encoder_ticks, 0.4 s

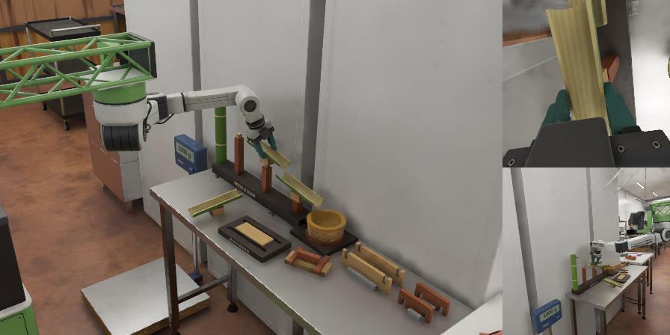R joints -57 79 86 79 -74 -70 71, 941 122 215, 37 -7 -93, -93 4 -38, 47. Torso joints 506. Camera -197 -1295 1048, 54 72 -45, 80 -60 1
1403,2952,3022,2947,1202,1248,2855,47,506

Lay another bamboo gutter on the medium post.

1402,2942,3027,2946,1211,1255,2855,36,506
